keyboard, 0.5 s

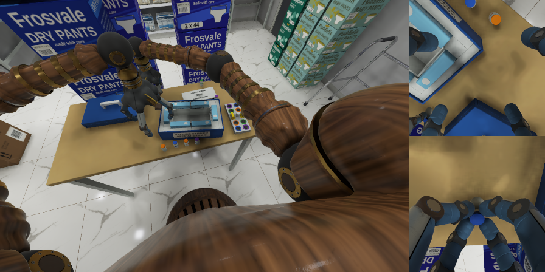R -309 621 668, 0 100 0, -83 0 56, 17, tips 0 -18 179, 18 0 180, 0 18 179, -18 -1 180. L -230 481 374, 0 100 0, 8 0 -100, 146, tips 0 85 179, 77 0 179, 0 -80 179, -76 0 178. Base. Camera 670, 0 87 50, 100 0 0

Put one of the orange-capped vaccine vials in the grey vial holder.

R> x15 middle 0 1 0 L> x37 thumb 0 -14 0 index -19 0 0 middle 0 19 0 ring 18 0 0
